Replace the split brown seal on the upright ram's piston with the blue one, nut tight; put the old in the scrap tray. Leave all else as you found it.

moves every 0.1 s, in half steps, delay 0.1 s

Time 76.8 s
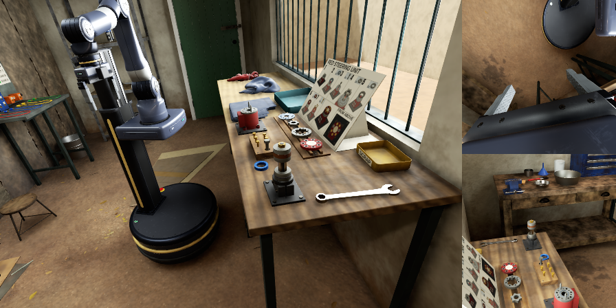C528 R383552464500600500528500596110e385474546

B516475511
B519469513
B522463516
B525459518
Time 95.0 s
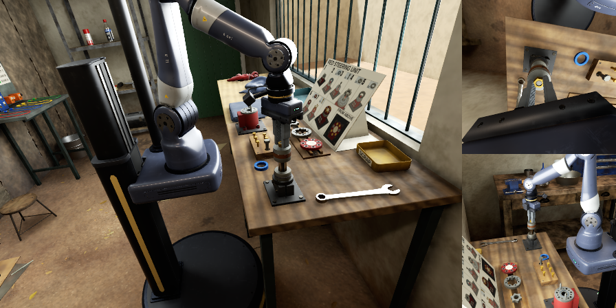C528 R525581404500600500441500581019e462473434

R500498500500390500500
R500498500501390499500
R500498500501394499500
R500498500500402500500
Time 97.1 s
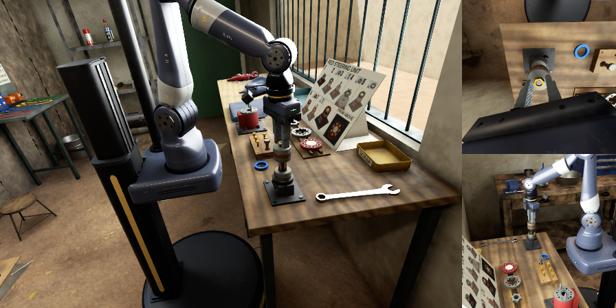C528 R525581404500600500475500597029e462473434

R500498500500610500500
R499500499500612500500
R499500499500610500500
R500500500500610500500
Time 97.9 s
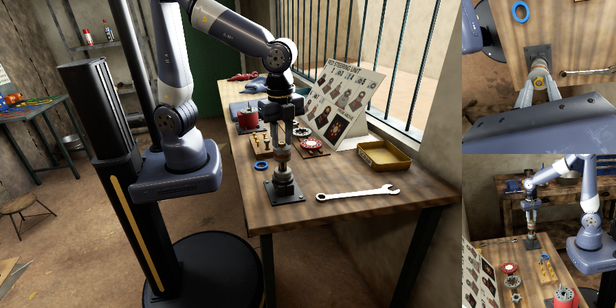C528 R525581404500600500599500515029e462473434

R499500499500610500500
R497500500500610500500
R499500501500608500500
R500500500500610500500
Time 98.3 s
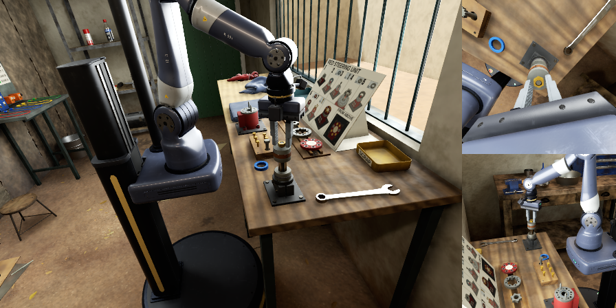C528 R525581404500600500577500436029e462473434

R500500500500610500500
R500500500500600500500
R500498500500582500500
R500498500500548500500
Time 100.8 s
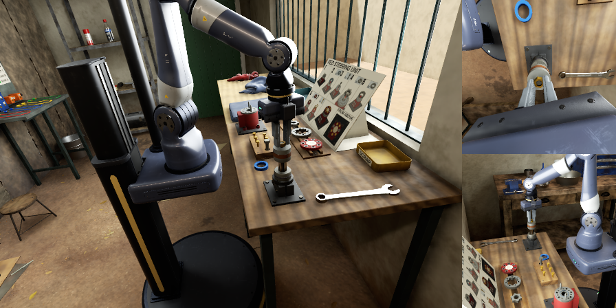C528 R525580404500600499587500549019e462473434

R499500499501390501500
R500500500500392500500
R500500500500390500500
R500500500500390500500
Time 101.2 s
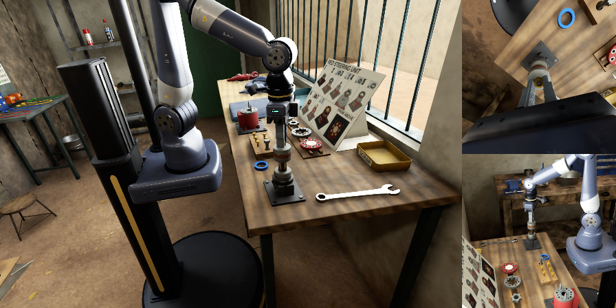C528 R525580404500600500531500595019e462473434

R500500500500390500500
R500500500501390501500
R500500500501390501500
R500500500501390499500
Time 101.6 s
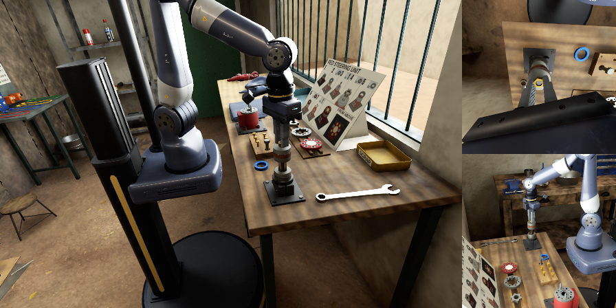C528 R525580404500600500450500587019e462473434

R500498500501388499500
R500498500500388500500
R500500500500392500500
R500500500500402500500
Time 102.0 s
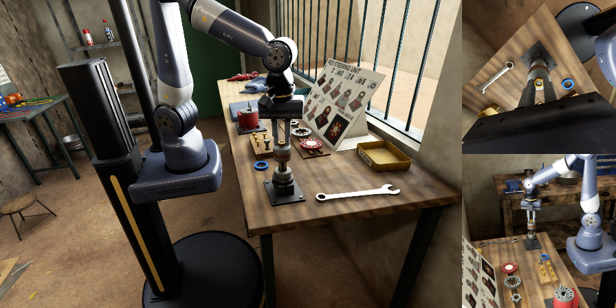C528 R525580404500600500401500511019e462473434

R500500500500418500510
R500500500500452500500
hold
hold
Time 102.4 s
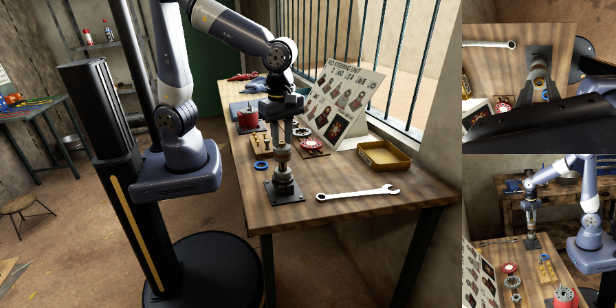C528 R525580404500600500407500463029e462473434

hold
hold
R499498499500534500500
R499498499500572500500
R500500500500594500500
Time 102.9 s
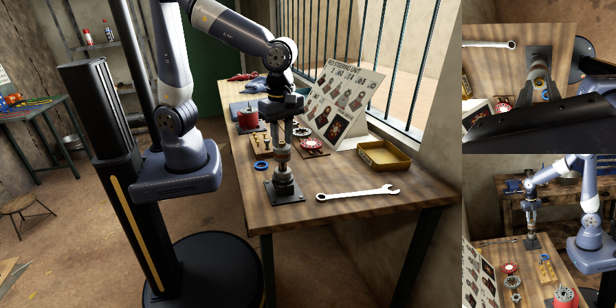C528 R525580404500600500402500480029e462473434

R500500500500604500500
R500500500500610500500
R500500500500610500500
R500500500500610500500
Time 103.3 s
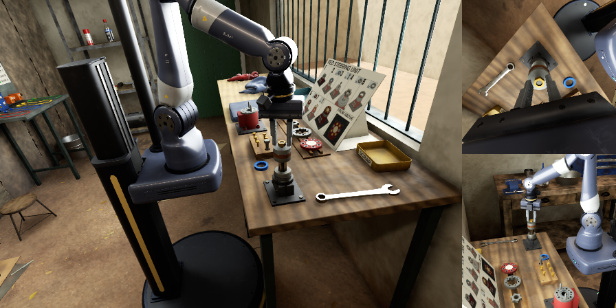C528 R525580404500600500411500546029e462473434

R499500499500610500500
R497498500500612500500
R499498501500610500500
R500500500500608500500
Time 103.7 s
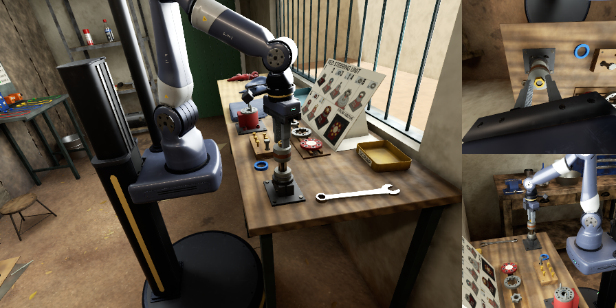C528 R525580404500600500476500597029e462473434

R500500500500610500500
R500500500500612500500
R500500500500610500500
R499500499500608500500
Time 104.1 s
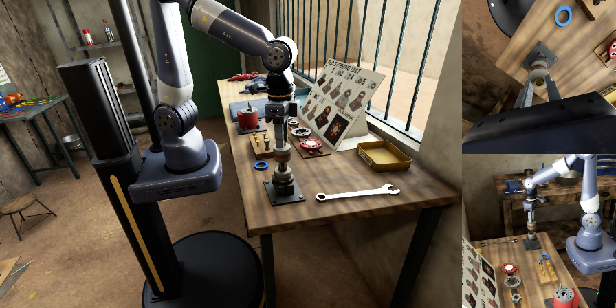C528 R525580404500600500556500583029e462473434

R499500499500608500500
R500500500500612500500
R500498500500612500500
R500498500500610500500
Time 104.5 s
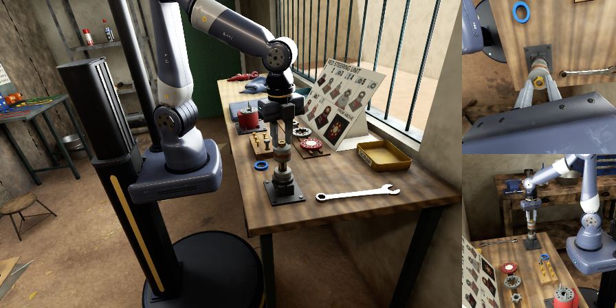C528 R525580404500600500599500515029e462473434

R500500500500608500500
R500500500500612500500
R499500499500610500500
R499500499500610500500
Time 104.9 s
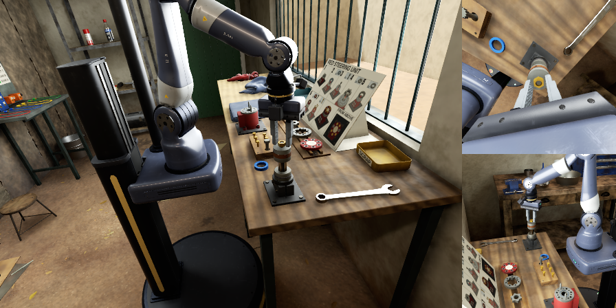C528 R525580404500600500577500436029e462473434

R499500501499608501500
R499500501499596501500
R500500500500582500500
R500498500500548500500
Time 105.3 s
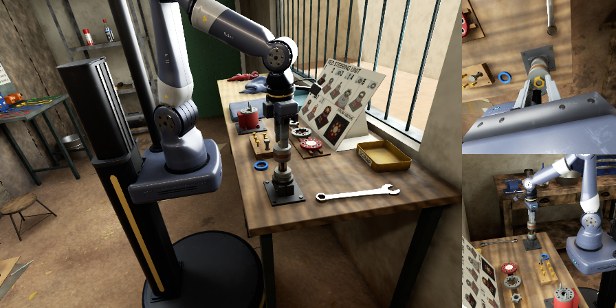C528 R525580404500600500507500400029e462473434

hold
hold
R499500499500500500472
hold
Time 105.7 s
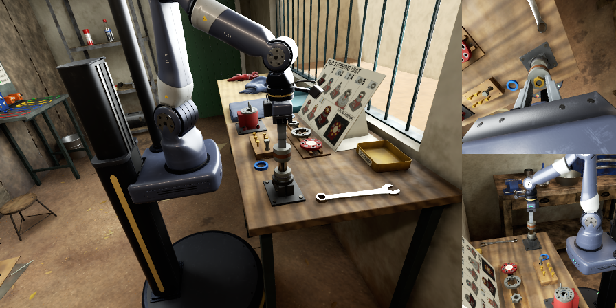C528 R525580404500600500486500401029e462473434

hold
hold
hold
hold
R500500500500464500500
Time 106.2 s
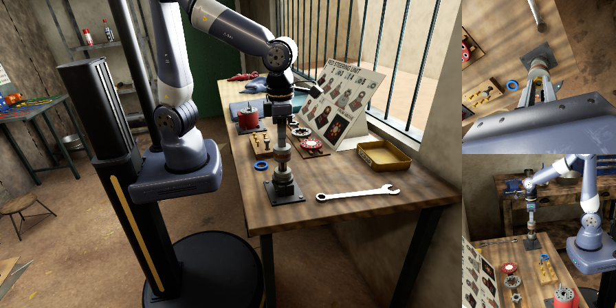C528 R525580404500600500486500401019e462473434

R500500500500428500500
R500500500500406500500
R500500500501396499500
R500500500501392499500
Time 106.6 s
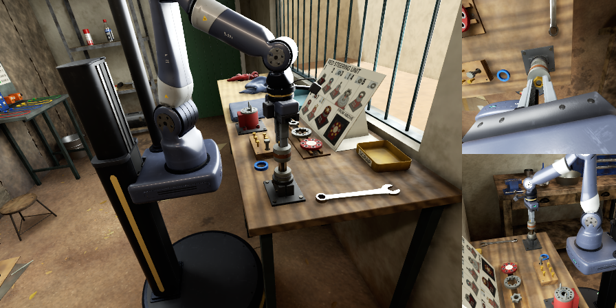C528 R525580404500600500540500408019e462473434

R500500500500388500500
R500500500500390500500
R500500500501392499500
R500500500500388500500
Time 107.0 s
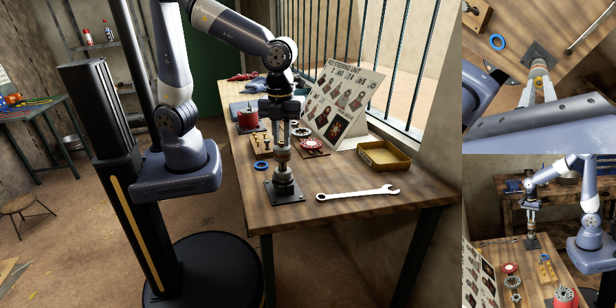C528 R525580404500600500591500458019e462473434

R500500500500390500500
R500500500501390501500
R500500500501390501500
R500500500500390500500
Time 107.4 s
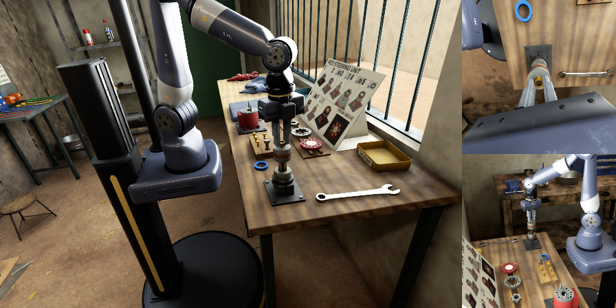C528 R525580404500600500587500549019e462473434

R500500500500390500500
R500500500500390500500
R500500500500390500500
R499500499501390501500
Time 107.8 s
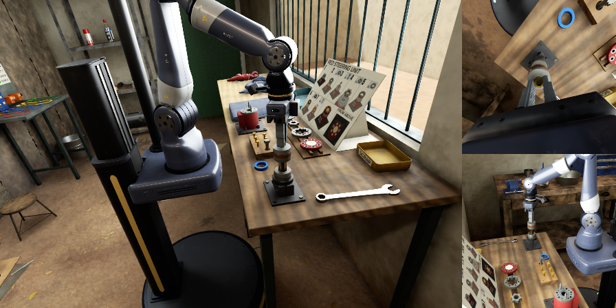C528 R525580404500600499531500595019e462473434

R499500499501390501500
R499500499500390500500
R499500499500392500500
R499500499500390500500
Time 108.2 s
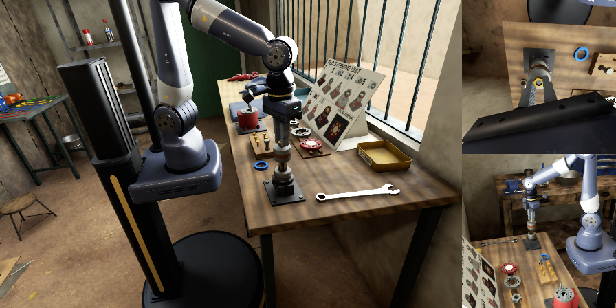C528 R525580404500600500450500587019e462473434

R499500499500390500500
R499500499500388500500
R499500499500392500500
R499500499500402500500
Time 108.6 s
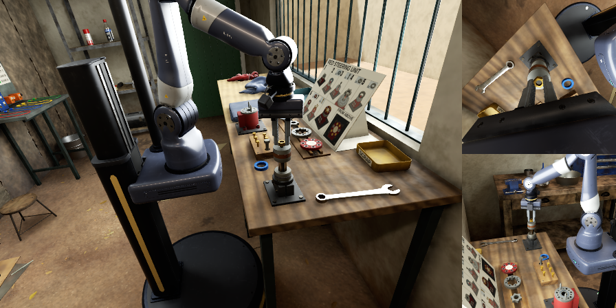C528 R525580404500600500401500511019e462473434

R499500499501418501510
R500500500501452501500
hold
hold
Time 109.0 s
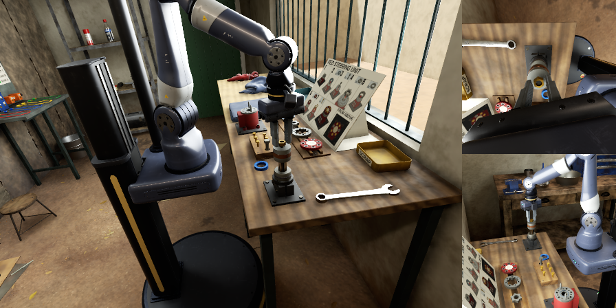C528 R525580404500600500407500463029e462473434

hold
hold
R499500499500534500500
R499500499499572499500
R500500500499594499500
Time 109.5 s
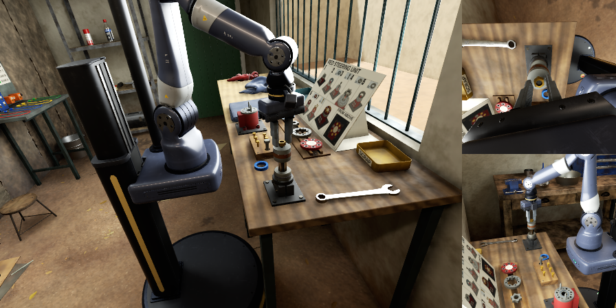C528 R525580404500600500404500472029e462473434

R500498500500602500500
R500498500500608500500
R500500500500612500500
R500500500500612500500
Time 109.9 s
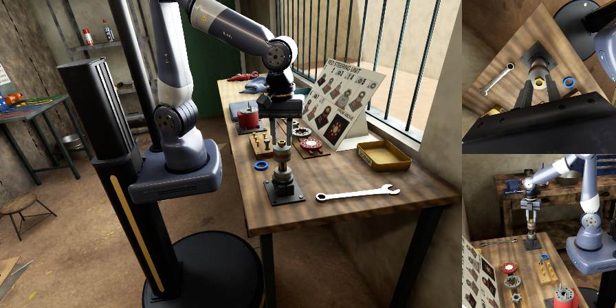C528 R525580404500600500417500555029e462473434

R499500499500610500500
R499500499500610500500
R500500500500610500500
R500500500500612500500
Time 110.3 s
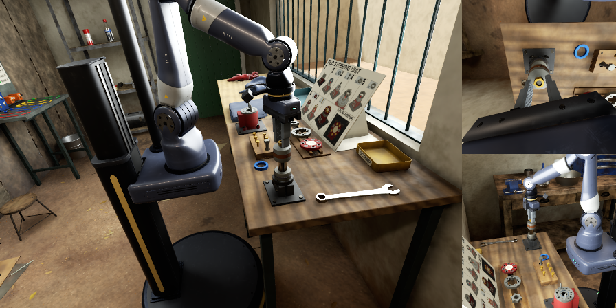C528 R525580404500600500475500597029e462473434

R500500500500610500500
R500498500500610500500
R500498500500608500500
R497500500500610500500
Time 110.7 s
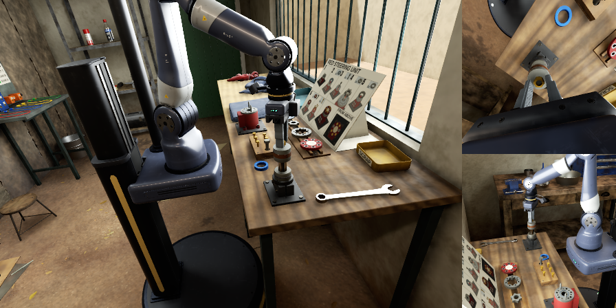C528 R525580404500600500564500577029e462473434

R497500500500610500500
R500500500500608500500
R500500500500610500500
R500500500500610500500
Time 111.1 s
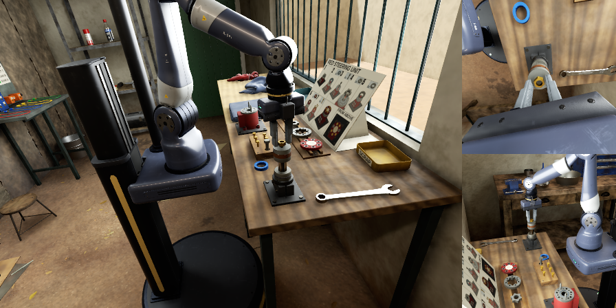C528 R525580404500600500599500514029e462473434

R500498500500610500500
R500500500500610500500
R499500499500610500500
R499500499500608500500
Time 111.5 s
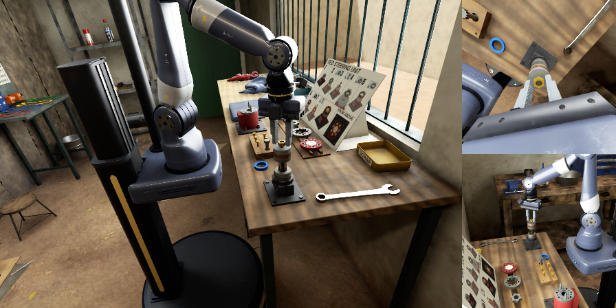C528 R525580404500600500570500429029e462473434

R500498500499608501500
R500500500499600501500
R500500500500584500500
R500500500500548500500
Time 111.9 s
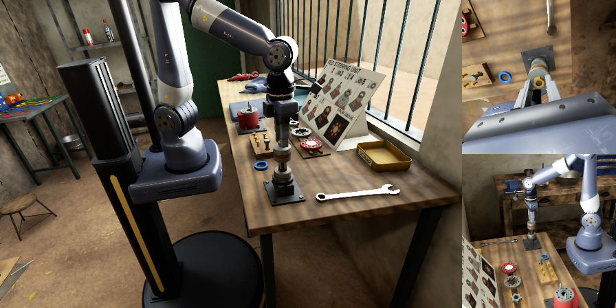C528 R525580404500600500500500400029e462473434

hold
hold
R497498500499500499472
hold
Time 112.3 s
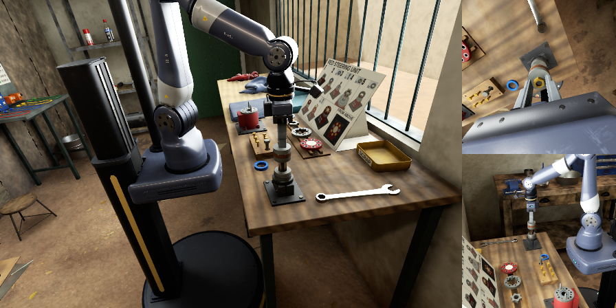C528 R525580404500600500486500401029e462473434

R500500500
hold
hold
hold
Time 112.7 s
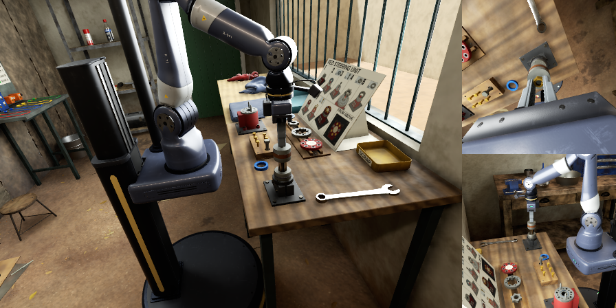C528 R525580404500600500486500401019e462473434

R500500500500460500500
R500500500500420500500
R500500500500402500500
R500500500501394501500
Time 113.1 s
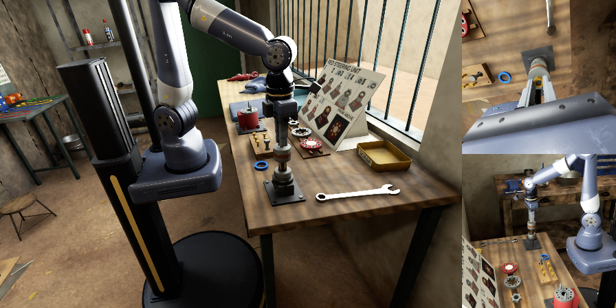C528 R525580404500600500525500403019e462473434

R500500500501390501500
R500498500501392499500
R500498500501392499500
R500498500500390500500
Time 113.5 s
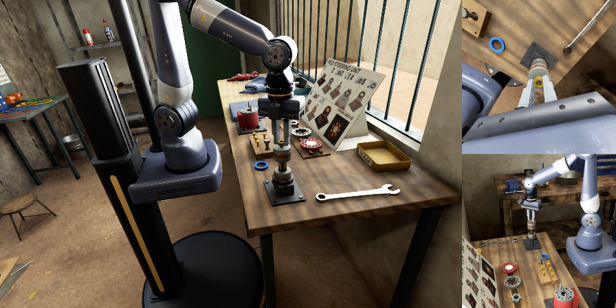C528 R525580404500600500593500463019e462473434

R500498500500390500500
R500498500500392500500
R500498500500390500500
R500498500501390501500
